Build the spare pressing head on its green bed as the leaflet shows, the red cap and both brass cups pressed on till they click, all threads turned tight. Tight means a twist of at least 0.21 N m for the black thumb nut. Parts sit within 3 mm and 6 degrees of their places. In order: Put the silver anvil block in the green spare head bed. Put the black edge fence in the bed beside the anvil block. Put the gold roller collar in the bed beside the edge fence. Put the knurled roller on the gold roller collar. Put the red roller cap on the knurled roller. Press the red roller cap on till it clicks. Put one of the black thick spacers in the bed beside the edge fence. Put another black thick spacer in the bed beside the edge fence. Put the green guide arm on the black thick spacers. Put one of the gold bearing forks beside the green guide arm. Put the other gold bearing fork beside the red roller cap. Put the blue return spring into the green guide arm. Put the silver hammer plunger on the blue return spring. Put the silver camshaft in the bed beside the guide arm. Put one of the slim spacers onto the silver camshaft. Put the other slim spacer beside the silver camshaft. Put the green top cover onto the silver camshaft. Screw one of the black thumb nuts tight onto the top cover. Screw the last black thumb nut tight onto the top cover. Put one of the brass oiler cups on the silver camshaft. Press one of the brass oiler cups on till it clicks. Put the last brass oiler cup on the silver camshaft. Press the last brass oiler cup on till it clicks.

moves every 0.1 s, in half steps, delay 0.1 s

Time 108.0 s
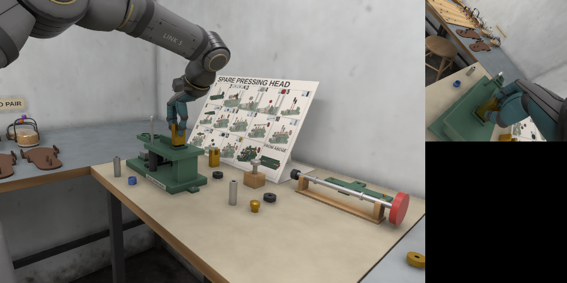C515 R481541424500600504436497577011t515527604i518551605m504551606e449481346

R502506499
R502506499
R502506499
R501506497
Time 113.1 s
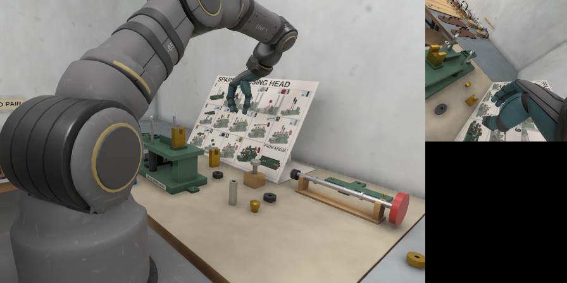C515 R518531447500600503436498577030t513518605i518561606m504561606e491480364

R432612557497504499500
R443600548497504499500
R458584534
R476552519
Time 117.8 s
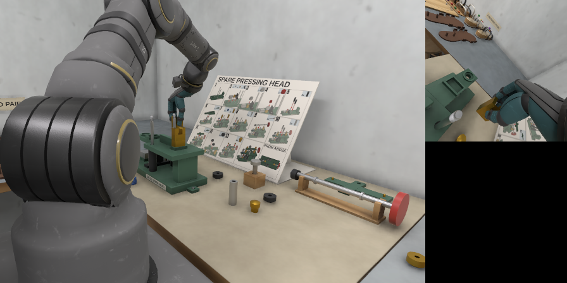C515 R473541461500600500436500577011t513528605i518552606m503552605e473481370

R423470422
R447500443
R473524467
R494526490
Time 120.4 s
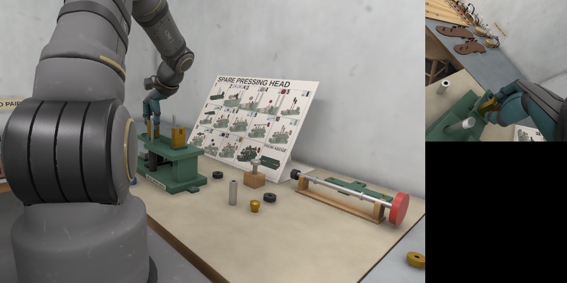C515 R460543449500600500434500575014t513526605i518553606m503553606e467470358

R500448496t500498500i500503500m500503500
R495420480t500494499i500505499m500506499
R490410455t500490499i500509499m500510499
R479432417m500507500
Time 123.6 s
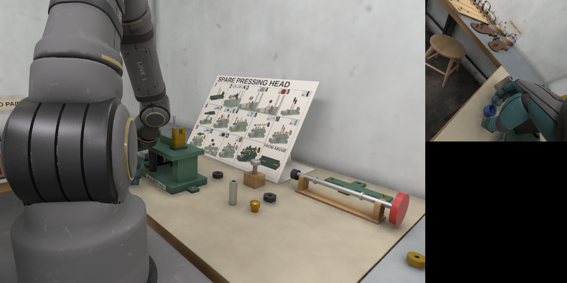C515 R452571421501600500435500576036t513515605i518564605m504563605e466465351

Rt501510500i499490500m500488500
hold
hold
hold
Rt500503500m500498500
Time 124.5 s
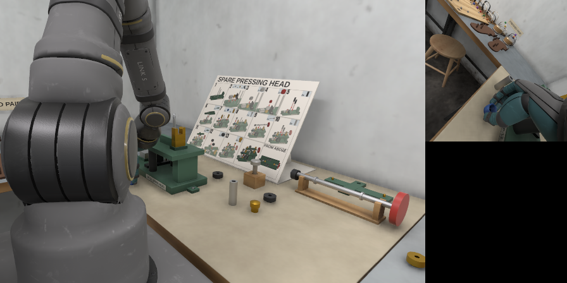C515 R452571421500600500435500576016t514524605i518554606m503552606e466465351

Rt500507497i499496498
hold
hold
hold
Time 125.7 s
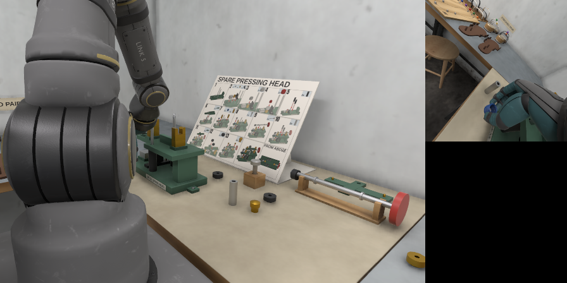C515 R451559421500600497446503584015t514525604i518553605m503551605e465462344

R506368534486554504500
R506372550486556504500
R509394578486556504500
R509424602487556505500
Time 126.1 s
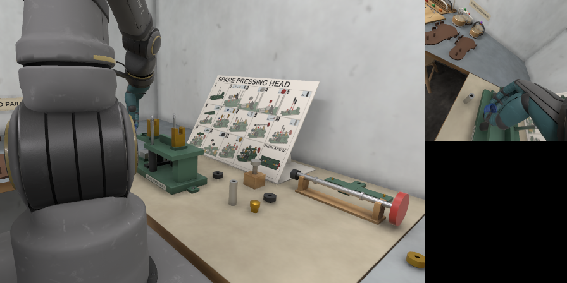C515 R452535428495599489475509596015t514525604i518553605m503551605e465459335

R510468622488556507500e448546601
R508508628491554508500
R507550610491552508500
R508580584493550509500
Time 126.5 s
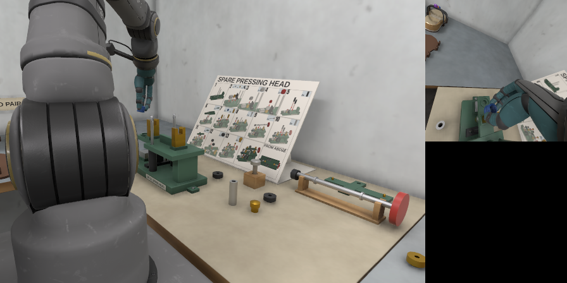C515 R453530449487598484509517598015t514525604i518553605m503551605e457466350

R505584548495538508500
R503570521499524505500
R503542505500512504500
hold
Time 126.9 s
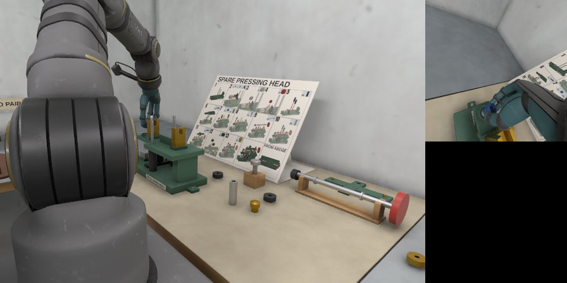C515 R453545458479597484529522593015t514525604i518553605m503551605e453476363

hold
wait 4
R503500498
hold
hold
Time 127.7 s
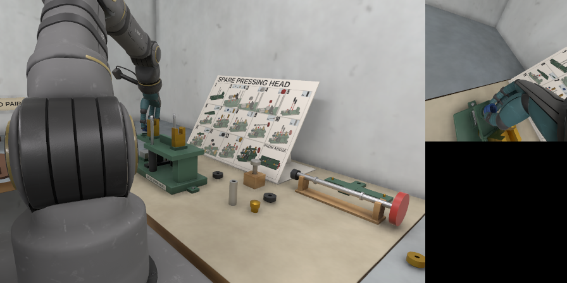C515 R453545458479597485530521593015t514525604i518553605m503551605e453476363

hold
R502500499499500498500
R499502498499500494500
R499506498497500490500
R499508498
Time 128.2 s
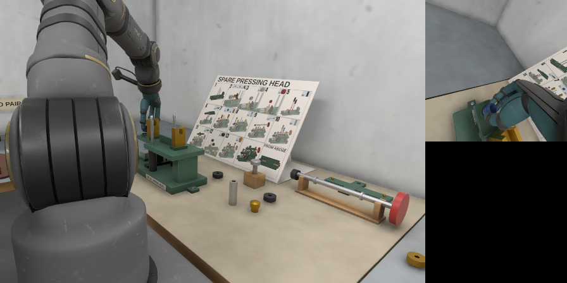C515 R453546458481597484530521593015t514525604i518553605m503551605e452477363

R500506500
R503504501
R505502501501498497500
R502502499509500488500
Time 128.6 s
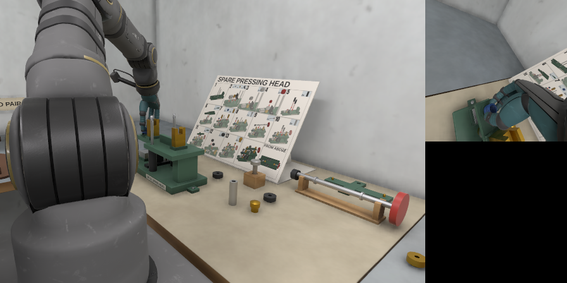C515 R453547458483597483531521593015t514525604i518553605m503551605e451478364

R498502497516500476500
R493504492522500471500
R493504492523500468500
R494502494517500478500
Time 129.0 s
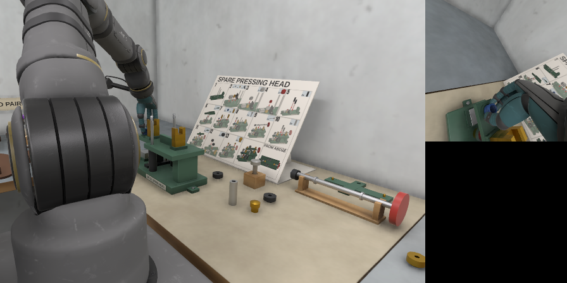C515 R453548457497600493533508594015t514525604i518553605m503551605e447477361

hold
hold
hold
hold
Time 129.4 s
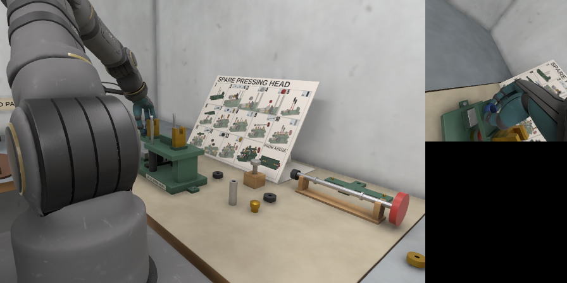C515 R453548457504600498533500594015t514525604i518553605m503551605e442476358

R502498499t499501501i500501500m501500500
R502496499t499500500i500501500m501500500
Rt500500499m500501500
R502494499t500500499
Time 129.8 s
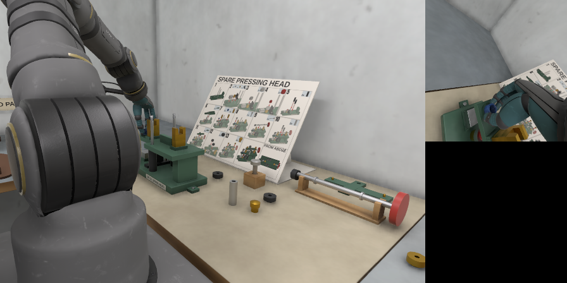C515 R452548457504600498533500594017t514523605i518554605m504552606e442476358

R503476498t500499500i500501500m499501500
R506452499500502500500t500498500i500502500m500502500
R523418491500504500500t500495500i500506500m500506500
R544400483500508500500t500490500i500511500m500513500
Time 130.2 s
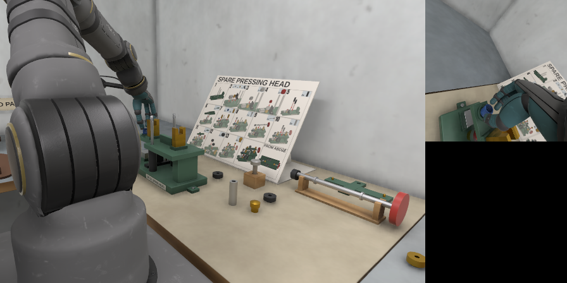C515 R453541457504600498534500594022t513521604i518556605m503555606e443474356

R578406467501510502500i500509500e533460462
R606432455501512502500t499495501
R624464447501512502500
R632488445501512502500
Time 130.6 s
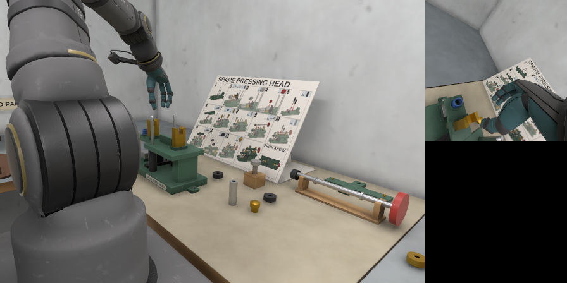C515 R470527450503600499540500592040t513513605i518565605m503566606e450467348

R636508443499512503500
R636516443499512503500
R634520444501510502500
R634522444501510502500
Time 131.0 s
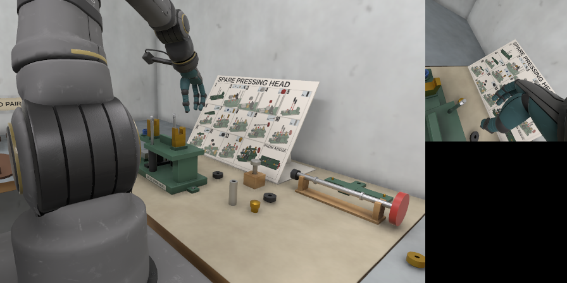C515 R491529441502600499546500589040t513513605i518565605m503566606e457463344

R634526444501512502500
R632532445500512500500
R626544446500512500500
R616556449500510500500
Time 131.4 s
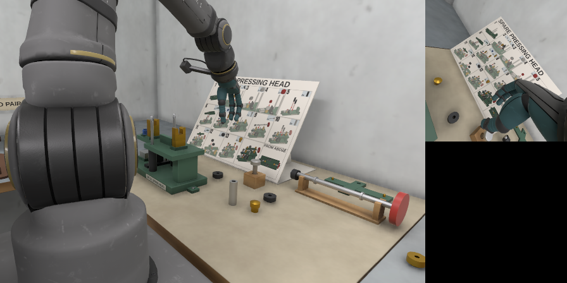C515 R515534431501600499552500586040t513513605i518565605m503566606e466461343

R590568463501510502500
R557568475501508502500
R528550488
hold
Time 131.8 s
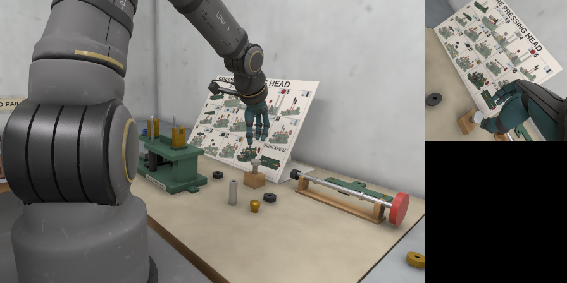C515 R529546425500600500556500583040t513513605i518565605m503566606e472463347

hold
hold
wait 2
R502520499
R502542499
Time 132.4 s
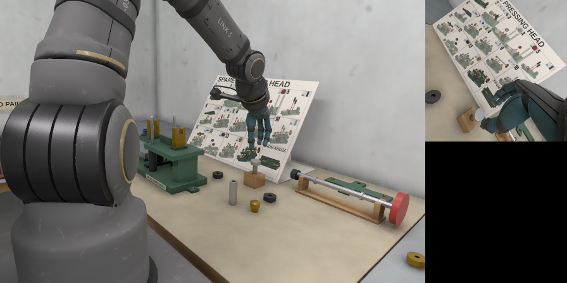C515 R530547424500600500557500582040t513513605i518565605m503566606e473464348

R502556499
R502550499
R502536499
R502522499
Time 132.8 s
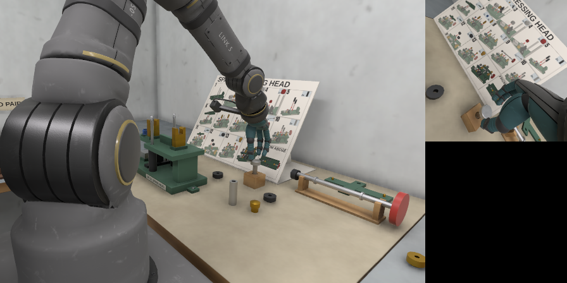C515 R530556424500600500557500582040t513513605i518565605m503566606e476465351

hold
hold
R502500499
hold
hold
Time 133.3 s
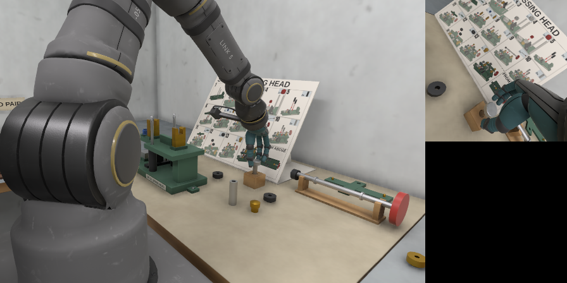C515 R530558424500600500557500582040t513513605i518565605m503566606e477466352

Rt501511500i500490500m500488500
hold
hold
hold
Rt501504499i500497499
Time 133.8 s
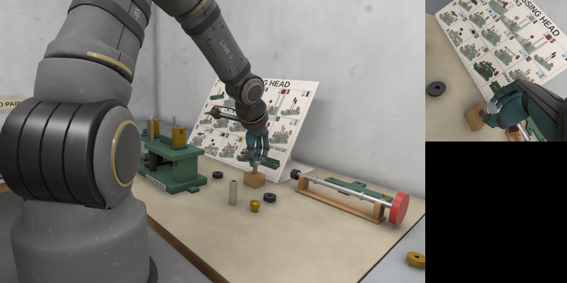C515 R530558424500600500557500582022t513522605i518557606m503555606e477466352

Rt501506498i499496499m501499499
Rt501507497i499495499m501498498
Rt501508497i499494499m502498498
Rt500509497i500493499
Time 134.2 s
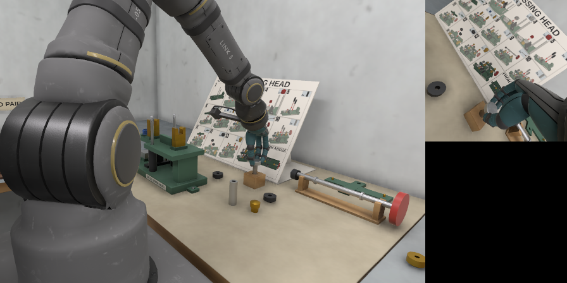C515 R530559424500600500557500582020t514523604i517557606m504555605e477466352

Rt500510497i500492498m500497498
hold
hold
R502484499
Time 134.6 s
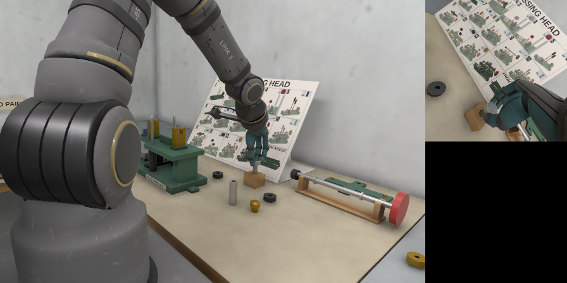C515 R530559424500600500557500582020t514523604i518556606m504555604e477466352

R502466499
R502444499e473488486
R498434501
R493438511
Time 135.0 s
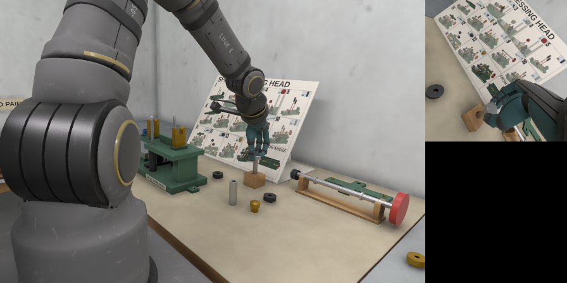C515 R530554424500600500557500582020t514523604i518556606m504555604e475465350

R485450525
R467460557
R447464587
R433466610
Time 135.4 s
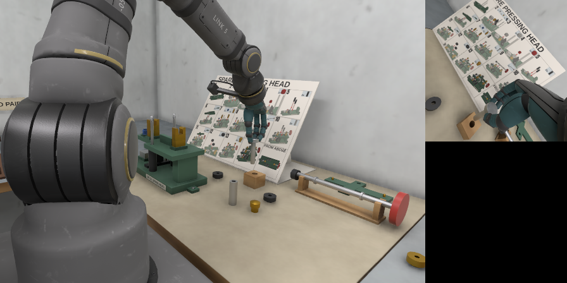C515 R527544429500600500557500582020t514523604i518556606m504555604e470465350

R425468617
R417468615502500499500
R407468606
R392468588
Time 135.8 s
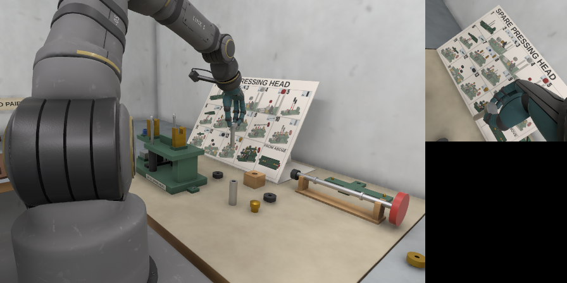C515 R514538449500600499557501582020t514523604i518556606m504555604e463472361

R379466567e447538524
R367466539
R360466516
R358470492
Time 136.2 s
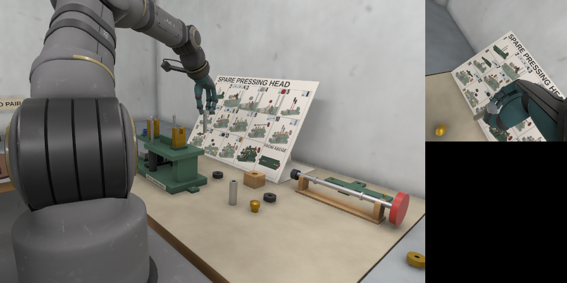C515 R490532463500600500557500582020t514523604i518556606m504555604e452479365

R360472476
R362478468
R370484470
R402502477
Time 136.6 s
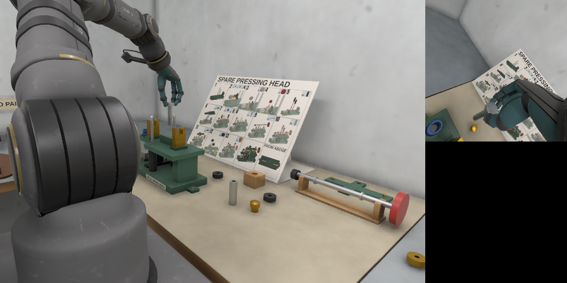C515 R467527460501600500557499582020t514523604i518556606m504555604e443477359

R440516485
R474518492
hold
hold
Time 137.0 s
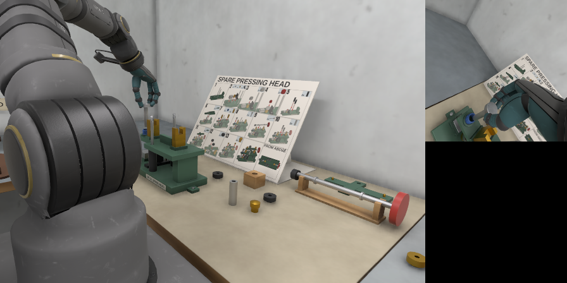C515 R453529457501600500557499582020t514523604i518556606m504555604e437477355

hold
hold
R504500500504500502500
R505502497509500504500
R505506497509500504500
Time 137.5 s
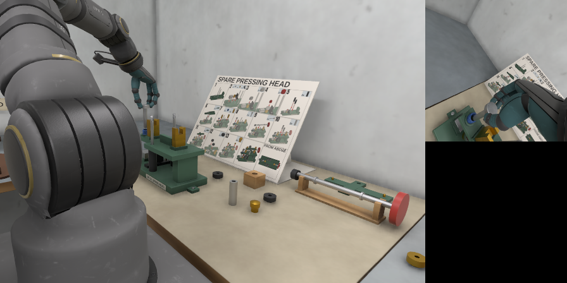C515 R453530457500600501557499582020t514523604i518556606m504555604e437477355

R505508497
hold
R502506499
R502504499
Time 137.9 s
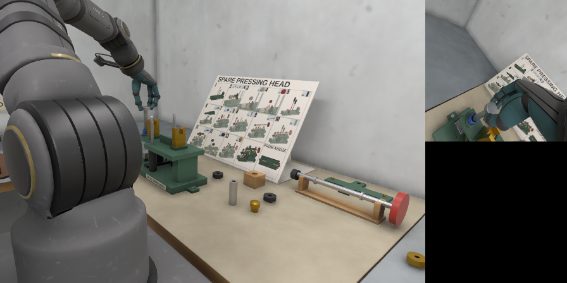C515 R453531457499600505557497582020t514523604i518556606m504555604e437476354

R502504499
R502504499
R503504498
R502506499
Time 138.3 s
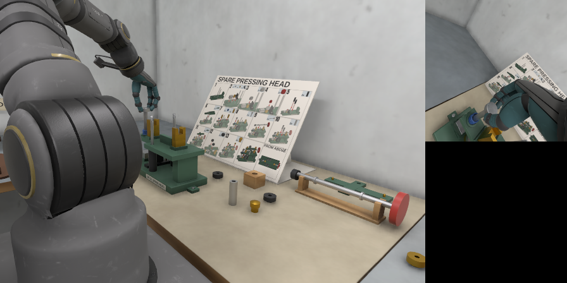C515 R453532457499600505557497582020t514523604i518556606m504555604e437477354

R502510499
R503512501
R503512498
R503510498
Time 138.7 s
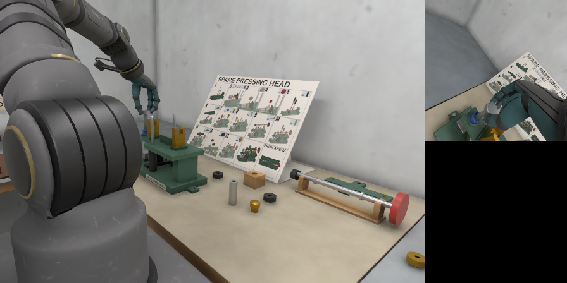C515 R453534457499600505557497582020t514523604i518556606m504555604e437477354

R502508499
hold
R502504499
hold
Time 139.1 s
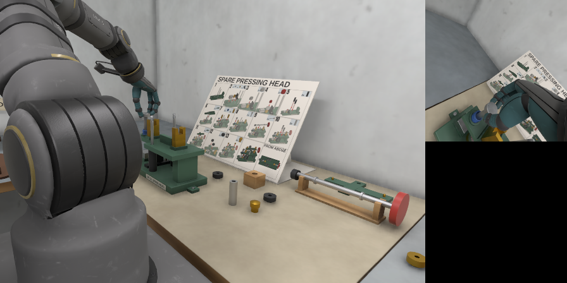C515 R453536457499600505557497582020t514523604i518556606m504555604e436477354

R502504499
R502506499
R504508500
R503510498
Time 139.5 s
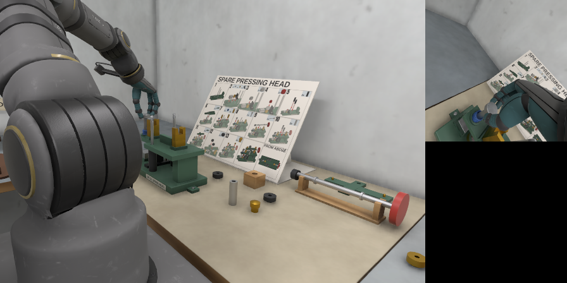C515 R453537457499600505557497582020t514523604i518556606m504555604e436477354

R502512499
R502512499
R502512499
R504512500
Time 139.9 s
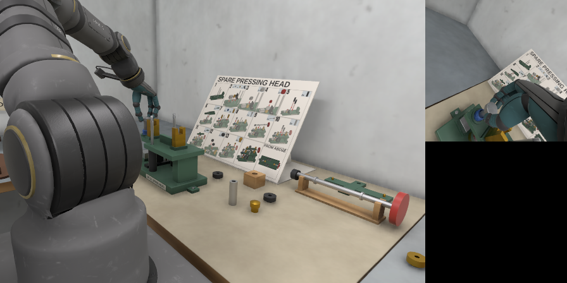C515 R453539457499600505557497582020t514523604i518556606m504555604e436478355

R503512501
R503512501
R502512499
R503512498
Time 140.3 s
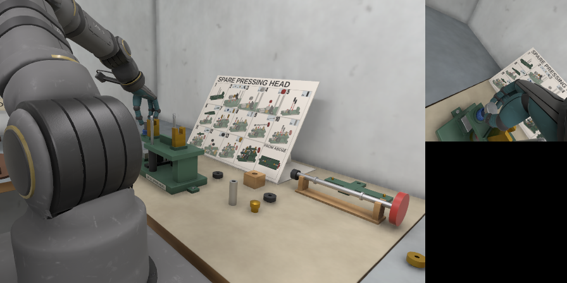C515 R453541457499600505557497582020t514523604i518556606m504555604e435479355

R503512498
R502512499
R502512499
R502512499
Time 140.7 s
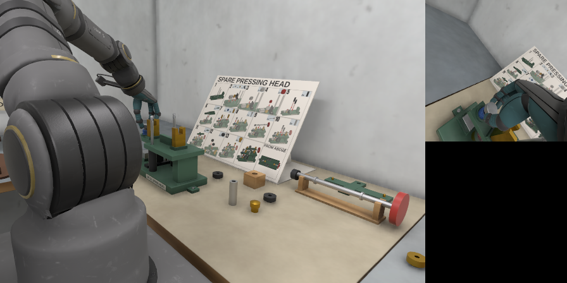C515 R453544457499600505557497582020t514523604i518556606m504555604e435480356

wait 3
R503500501t499501500i500500499m500500501
R503498501t500501500i500499500
Rt500499500i500501500m500501500
R502492499t500499500i500501500m500501499
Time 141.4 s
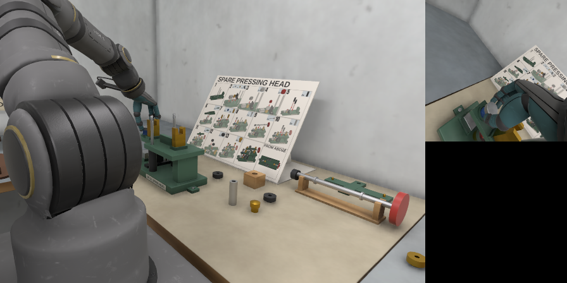C515 R453545457499600505557497582021t513522604i518557605m504555605e435480356

R502470499t500498500i500502500m500502499e499496494
R502446499t500498500i500503500m500503500
R502450499t500495500i500506500m500505501
Rt500496500m500505501
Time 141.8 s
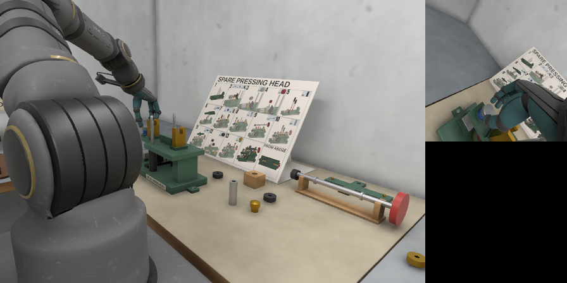C515 R453541457499600505557497582025t513520604i518558605m504557604e435479355

Ri500503500m500504501
hold
hold
Rt500498500i500501500
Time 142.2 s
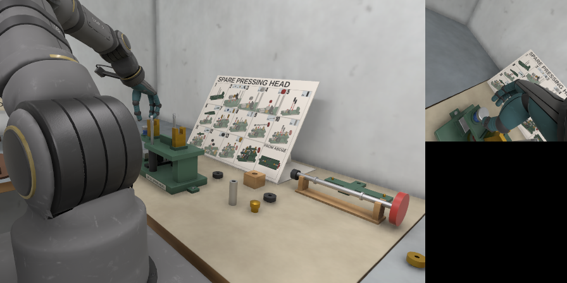C515 R453538457499600505557497582034t513516604i518563605m504562605e435478354

Rt500493501i499508501m500493497
Rt499484502i497517501m500482483
Rt500478500i496522499m501476467
Rt500480498i496518497m501482463
Rm501492477
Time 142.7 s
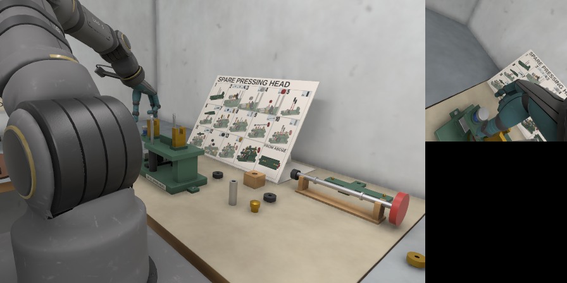C515 R453538457499600505557497582051t513498606i515583606m504540581e435478354

hold
Rm500500496
hold
R507484496501502502500t500509501i500495501
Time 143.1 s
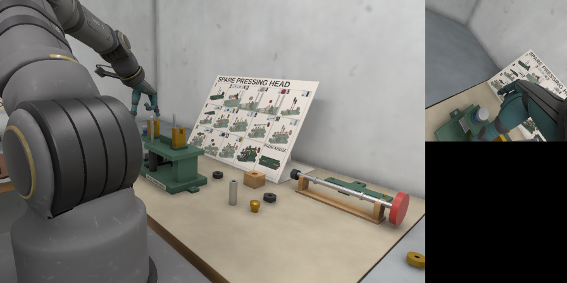C515 R453538457499600505557497582060t513490603i513589604m505536564e435478354

R516456493t500515501i500489501
R541436478501504502500t500515501i500489501
R575436458501506502500t500512500i500487500
R605454438499508503500t500512500i500487500
